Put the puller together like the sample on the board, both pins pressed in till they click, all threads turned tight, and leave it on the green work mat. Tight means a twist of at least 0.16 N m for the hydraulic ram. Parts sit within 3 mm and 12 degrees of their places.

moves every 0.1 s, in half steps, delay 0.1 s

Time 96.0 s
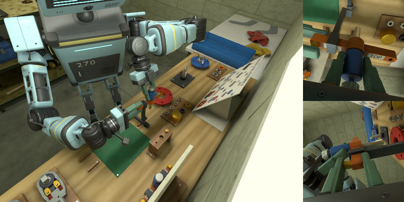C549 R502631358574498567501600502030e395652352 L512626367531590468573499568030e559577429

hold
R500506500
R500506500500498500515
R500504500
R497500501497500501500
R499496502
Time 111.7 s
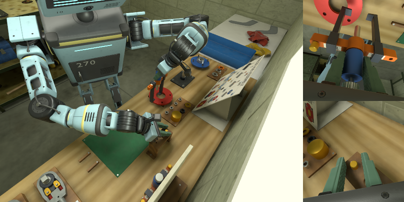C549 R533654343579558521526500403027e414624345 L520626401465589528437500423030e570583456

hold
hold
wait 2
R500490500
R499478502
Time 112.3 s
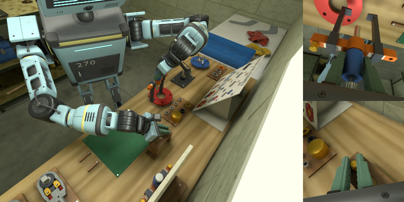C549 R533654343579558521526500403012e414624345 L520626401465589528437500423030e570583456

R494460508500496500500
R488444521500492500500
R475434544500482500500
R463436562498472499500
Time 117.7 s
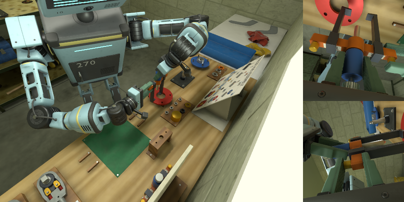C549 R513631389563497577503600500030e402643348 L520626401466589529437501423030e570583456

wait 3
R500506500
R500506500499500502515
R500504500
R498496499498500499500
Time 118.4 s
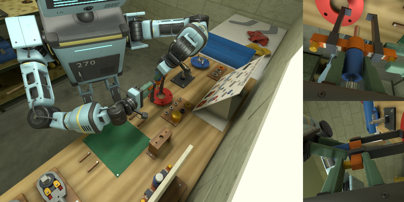C549 R513632389564498577503600500045e402643348 L520626401466589529436500423030e570583456

hold
R499498502
hold
hold
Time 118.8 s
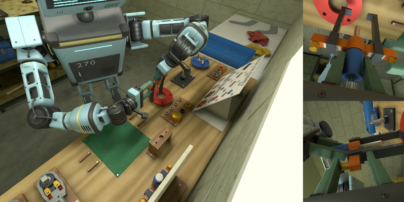C549 R513631389564498577503600500045e402643348 L520626401465589529436500423030e570584456

hold
hold
hold
hold
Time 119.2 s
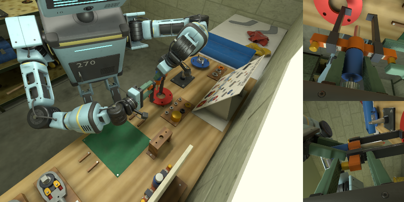C549 R513631389563498577503600500045e402643348 L520626401465589529436500423030e570584456

hold
R489500488
R476500471
R459500453496500499500
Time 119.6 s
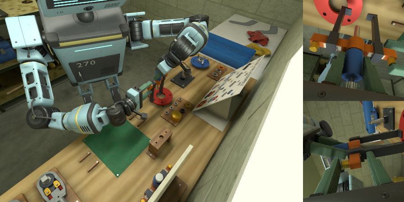C549 R511631386564498577503600500045e400643347 L520626401465589529436500423030e570584456

R443502437488500497500
R433502428477500491500
R430500426468500490500e437466472 L498494496500502500500
R428500424462498489500e437460472 L487494484500510500500
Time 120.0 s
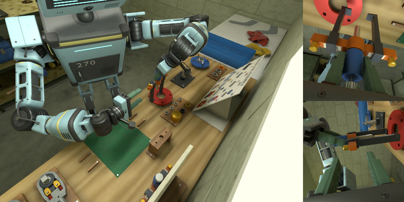C549 R497632371564508576508598483045e387639342 L520626401466589529436500423030e570583456

R426500423459498489500 L472494466500522500500
R428502422459498489500 L456494444498534499500
R428500422460500487500 L445494428497544498500
R427502422460500487500 L437496421496550499500
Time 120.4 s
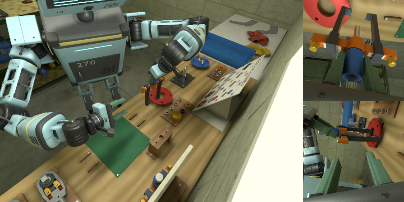C549 R481632354565525572517587454045e373632338 L511626390474590535419500441030e564581437

R428502424457498488500 L436496420496550499500e432486386
R429498423457498488500 L436496420494550498500e425488396
R429498423459500489500 L436496420494552498500e417492402
R430500421459500489500 L435500417491552499500e409482414
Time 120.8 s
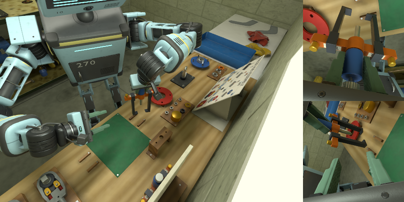C549 R465632336568541561524567429045e361626337 L497627372490592539403499477030e548579413

R429500420459500489500 L436502416488552499500e405480426
R429498420460498487500 L436506416486552500500e406488436
R430498421460498487500 L438510414483554500500e407502441
R432496422457500488500 L439512412482554502500e410508451
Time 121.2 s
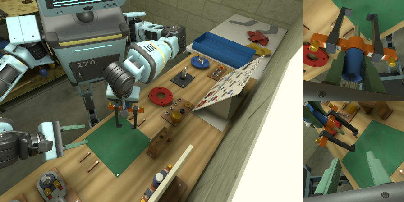C549 R449632318571551548530539413045e351622338 L483630353504595530402499518030e527578398

R430496421459500489500 L439510412482554505500
R432496425462500489500 L439510415481552506500
R438498431463500490500 L445516421482550509500
R454498447471500493500 L463518441480540511500
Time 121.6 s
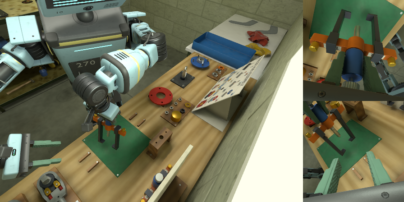C549 R434631301576557531532509406045e344620340 L469634335508598515417498555030e508582390

R472496466482500495500 L482522466480526511500
R487498487 L504526493478512514500
R497498498498500499500 L522528515476504518500
L530526527474500521500e612526538
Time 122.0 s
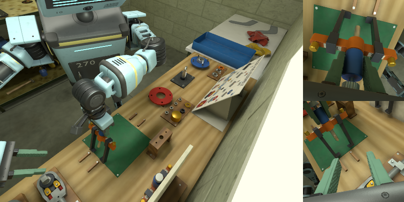C549 R430631297577557526532500405045e342619341 L468642332499600499425500566030e518585392

L529522532471498524500e613530548
L531524533470500526500e607530556
L529522532468500526500e602530567
L526530532466500528500e593544570
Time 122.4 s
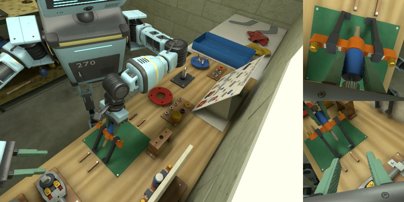C549 R430631297577557527532500405045e342619341 L474649339481595476424501565030e541593404

L524530529466500528500e581550572
L522538527469500527500e570558574
R500498500 L520540523468500529500e559562577
L515540520468500526500e549564574
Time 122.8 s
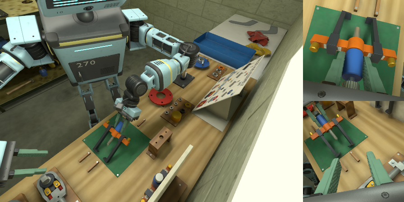C549 R431631297578557526532500405045e342619341 L479657345462580454424501565030e557605421

L512542518470500526500e537568571
L508536513471500524500e525562563
L508532510474500521500
L506530509478502519500
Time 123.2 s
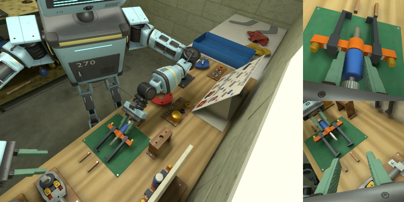C549 R431631297578557526532500405045e343619341 L481667348450562439423501564030e563620434

L505524506479502517500
L502518504484500513500
L499514504489500509500
L501506503493500507500
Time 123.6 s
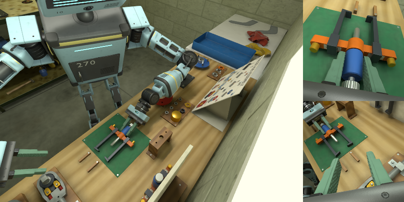C549 R431631297578557526532500405045e343619341 L482672349444549433424501565030e563628441

L501506503495500504500
L501506503
L501506503500500500500
hold
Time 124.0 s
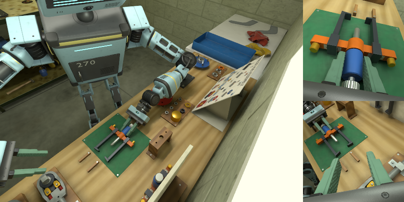C549 R431631297578557526532500405045e343619341 L482672349443545431424502565030e563631443

hold
L500506500
hold
hold
L500498500500500500500
